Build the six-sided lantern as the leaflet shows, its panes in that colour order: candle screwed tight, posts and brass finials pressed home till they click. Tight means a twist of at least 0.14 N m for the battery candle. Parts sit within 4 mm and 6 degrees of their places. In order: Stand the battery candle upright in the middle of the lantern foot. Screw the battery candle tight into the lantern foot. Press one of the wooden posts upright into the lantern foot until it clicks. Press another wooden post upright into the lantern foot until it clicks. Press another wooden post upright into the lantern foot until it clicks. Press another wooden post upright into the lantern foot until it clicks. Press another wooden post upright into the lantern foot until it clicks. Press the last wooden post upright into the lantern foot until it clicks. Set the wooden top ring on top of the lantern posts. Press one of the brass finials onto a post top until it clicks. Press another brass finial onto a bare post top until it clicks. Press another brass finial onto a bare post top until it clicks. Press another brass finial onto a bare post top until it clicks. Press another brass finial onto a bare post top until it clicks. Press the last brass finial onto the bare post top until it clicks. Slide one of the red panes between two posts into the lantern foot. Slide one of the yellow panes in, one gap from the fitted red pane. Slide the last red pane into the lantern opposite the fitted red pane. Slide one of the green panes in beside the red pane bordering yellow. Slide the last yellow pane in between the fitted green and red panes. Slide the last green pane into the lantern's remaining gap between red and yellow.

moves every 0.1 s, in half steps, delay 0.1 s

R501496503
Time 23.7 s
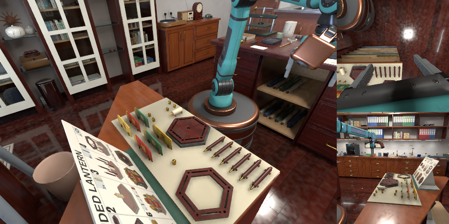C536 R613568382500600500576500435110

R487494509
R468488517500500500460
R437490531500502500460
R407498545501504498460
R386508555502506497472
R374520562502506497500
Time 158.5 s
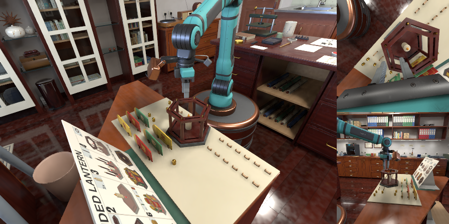C536 R514593412500600500510500401036

R465466366
R464490357498506499500
R465510356498506499500
R465530358498506499500
R466550364500506500500
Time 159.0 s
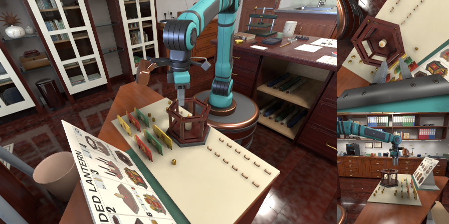C536 R507587384500600500506500400032

R468568372500506500500
R472586382499506502500
R474602400497506501500
R478616419497506501500
R485622443498506499500
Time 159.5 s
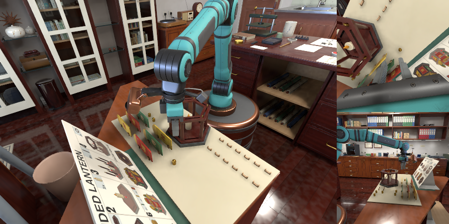C536 R501603361500600501502501400032

R491616463
R495598482
R497570493499502502500
R500544500
R499522502
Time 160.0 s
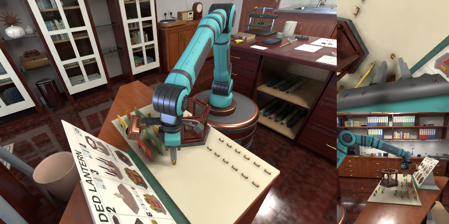C536 R500623354500600501500501400032

hold
hold
R501498503
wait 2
R501516503
R501534503498500499500
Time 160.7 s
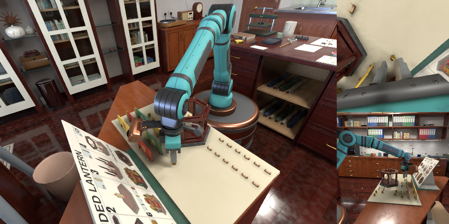C536 R500625354500600500500500400032

R501542503
R499536502
R499524502
R499518502
R501512503
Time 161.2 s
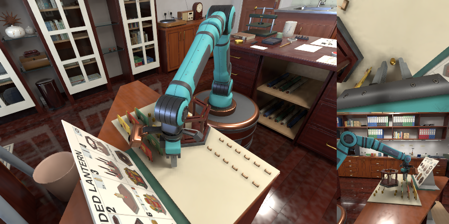C536 R500632354500600500500500400032

hold
hold
R499498502500500500468
hold
hold
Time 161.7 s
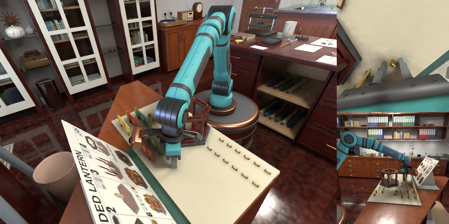C536 R500634354500600500500500400024

hold
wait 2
R501476503
R501452503
R504416505
R510390511
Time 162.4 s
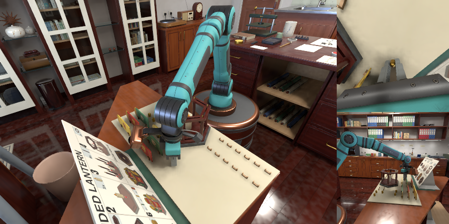C536 R500632354500600500500500400015

R520372520
R532366532
R546370546
R559376560
R573392571
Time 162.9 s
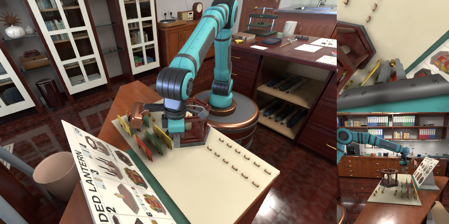C536 R504609358500600500500500400015

R583408582
R590430589
R594450594
R586480584
R570506569
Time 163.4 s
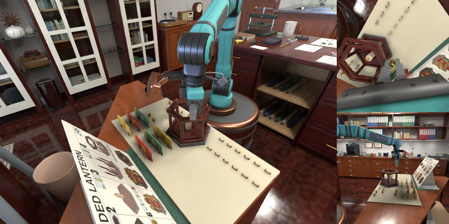C536 R520592373500600499500499400015

R543524544
R523528524
R508520510
hold
R501502503
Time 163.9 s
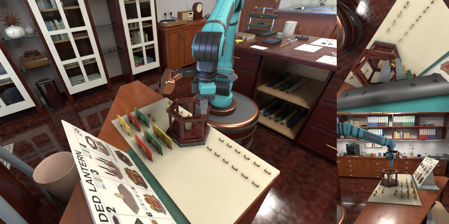C536 R529595382500600500500500400015

hold
hold
R501500503503500499500
R501502503
R501506503
R501508503
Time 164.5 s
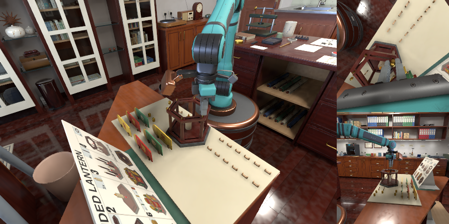C536 R529596382500600500500500400015

R500510504
R499510502
R499510502
R499508502
R501506503
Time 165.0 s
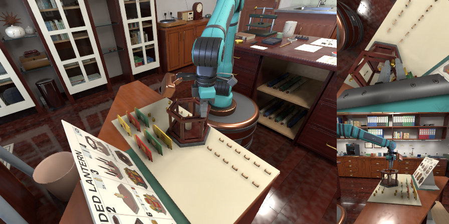C536 R529598382500600501500501400015

hold
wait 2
R499502502
R499506502
R501510503
R501514503
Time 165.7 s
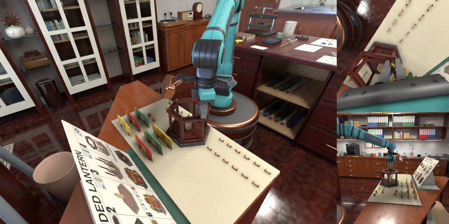C536 R529600382500600501500501400015

R501516503
hold
R501508503
R501500503
R501494503
R501492503
hold
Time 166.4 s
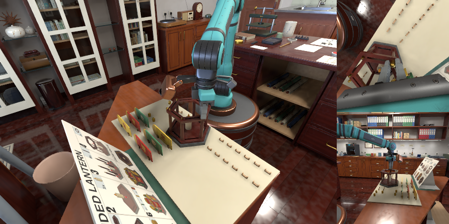C536 R529601382500600501500501400015

hold
R501492503500500500517
hold
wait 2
R499494502
R499476502
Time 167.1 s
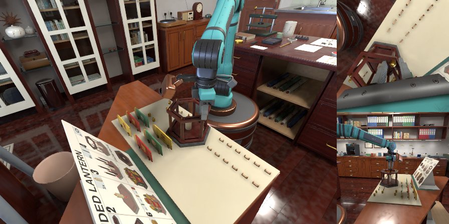C536 R529600382500600501500501400032

R497456505
R480440516
R458436532
R428448553
R405466570
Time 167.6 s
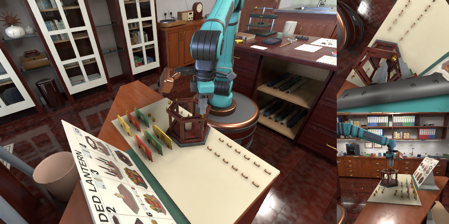C536 R527593383500600501500501400032

R389488580
R383502586
R381518588
R383528586499500502500
R386540584
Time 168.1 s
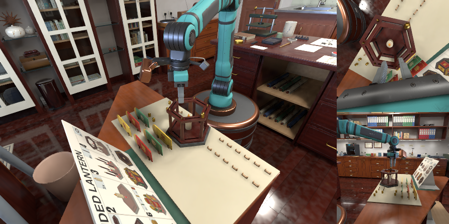C536 R506590398501600501500501400032

R389552580
R395568578
R401580572
R415598562
R430606553499500502500
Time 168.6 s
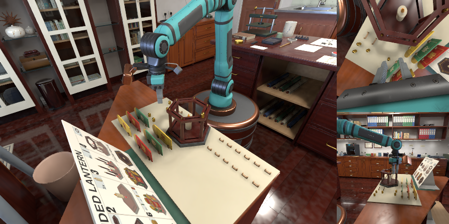C536 R485601413501600500500500400032

R452608538
R470600524
R487578513
R496554507
R501530503
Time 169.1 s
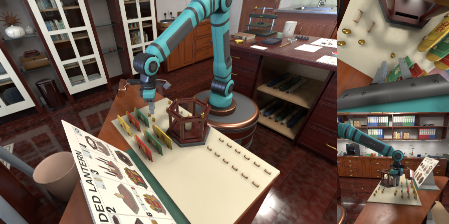C536 R475621420500600500500500400032

hold
hold
hold
hold
R500518500
R501534498
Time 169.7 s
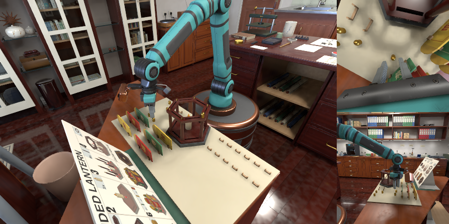C536 R475625421500600500500500400032

R503542499
R503536499
R502526501
R501520503
hold
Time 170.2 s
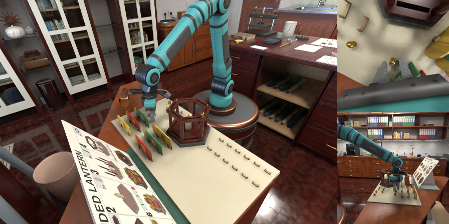C536 R475632420500600500500500400032

R502506501
hold
R502498501500500500468
hold
hold
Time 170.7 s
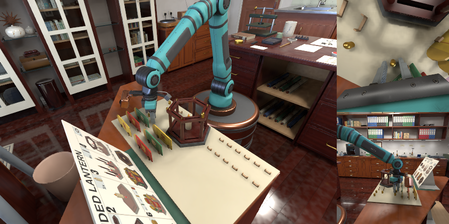C536 R475634420500600500500500400022

hold
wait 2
R502476501
R503452499
R507416497
R514392497
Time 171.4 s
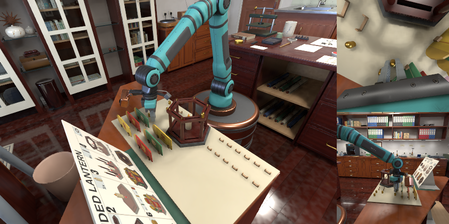C536 R475631420500600500500500400015

R529374492
R545366489
R565370480
R583380475
R602396468
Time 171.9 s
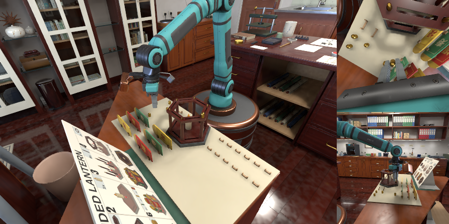C536 R481609419500600500500500400015

R615412465
R628428461
R634442458
R638458456
R641472455
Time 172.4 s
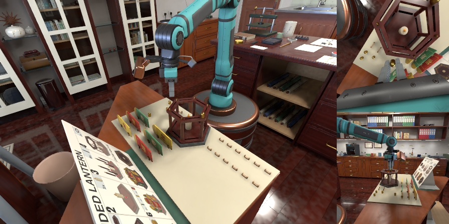C536 R500593412499600500500500400015

R642488456
R639500459
R621516464
R597530472
R561536482
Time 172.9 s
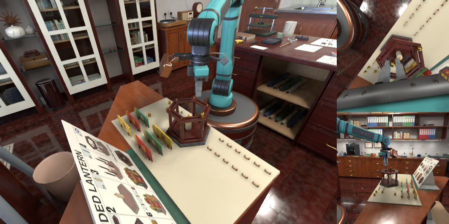C536 R529589403499600500500500400015

R533536493
R513526499
hold
hold
hold
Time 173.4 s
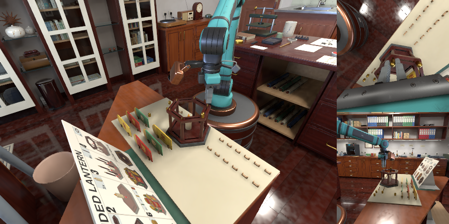C536 R537595400500600500500500400015

hold
R499500502
R499504502503500499500
R499508502
R501510503
R501510503500500500500
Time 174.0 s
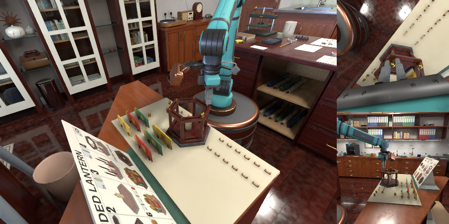C536 R537597400500600501500501400015

R501510503
R501510503
R499510502
hold
hold
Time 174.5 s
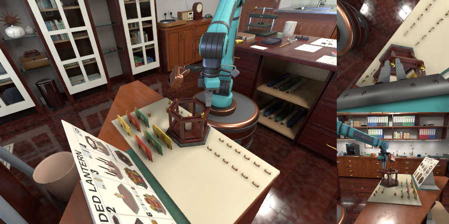C536 R537599400500600501500501400015

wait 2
R501502503
R501506503
R501510503
R501514503
R501516503
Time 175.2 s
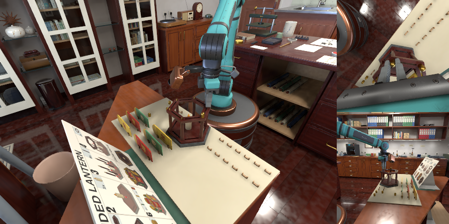C536 R537600400500600501500501400015

hold
R501508503
R501498503
R501494503
R501492503
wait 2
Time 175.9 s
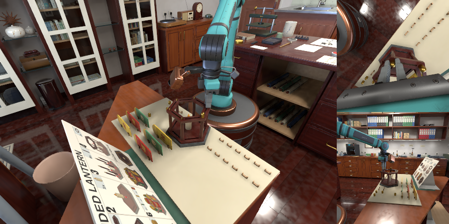C536 R537600400500600501500501400015

R501492503500500500517
hold
hold
R499496502
R499494502
R499478502
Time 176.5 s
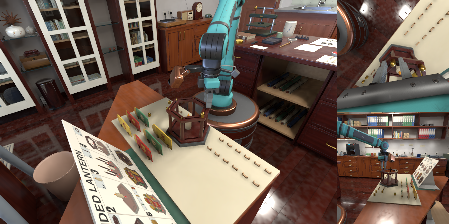C536 R537600400500600501500501400032

R498460503
R486442515
R468436532
R441446557
R421464578
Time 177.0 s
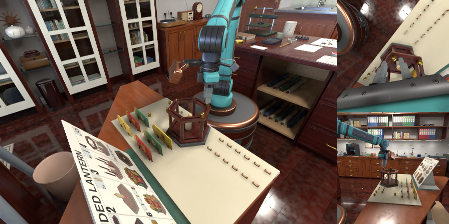C536 R535593402500600501500501400032

R407486592
R399504597
R399518597499500502500
R399532597
R403544595
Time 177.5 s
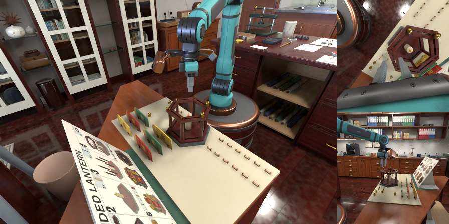C536 R518590418501600501500501400032

R407556592
R412572584
R420584579
R432600565
R445608555
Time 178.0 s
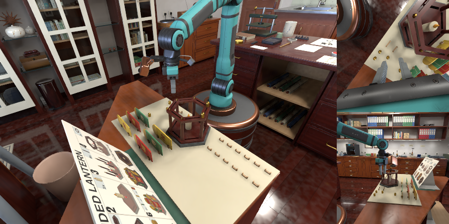C536 R502599433501600500500500400032

R463608538
R478598524499500502500
R491574511
R497552505
R501528503
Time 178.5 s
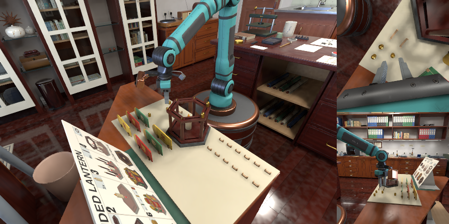C536 R492621442500600500500500400032

hold
R502504501
hold
hold
hold
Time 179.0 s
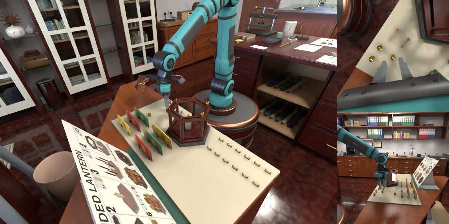C536 R492625442500600500500500400032

R500516500
R500534500
R500542500
R502538501
R502528501
R502520501
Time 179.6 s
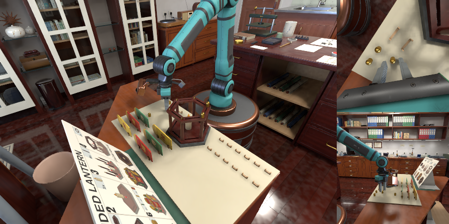C536 R492631442500600500500500400032

R502512501
hold
hold
R502498501500500500468
hold
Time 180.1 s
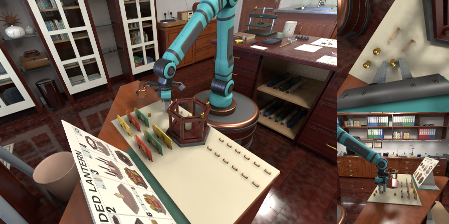C536 R492634442500600500500500400032

hold
hold
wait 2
R500476500
R501452498
R503416495
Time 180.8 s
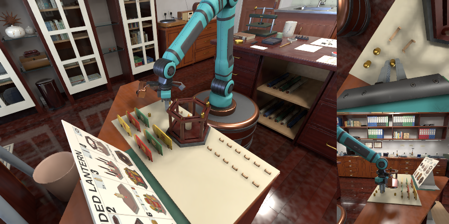C536 R492632442500600500500500400015

R505392489
R509374475
R514368457
R520370436
R525380416
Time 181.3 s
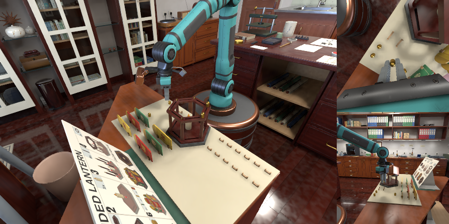C536 R493614439500600500499500400015

R527396399
R532412385
R535430375
R538444367
R540460364
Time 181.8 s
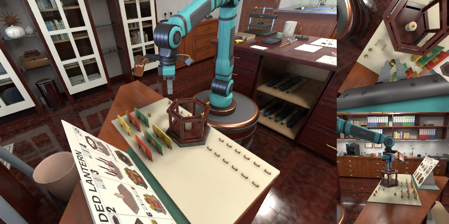C536 R498594420500600500499500400015

R541472360
R541488360
R540500361
R535518380
R527530403
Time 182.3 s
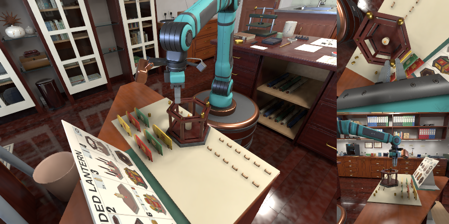C536 R505589392500600501500501400015

R517536440
R510532470
R504522491
hold
hold
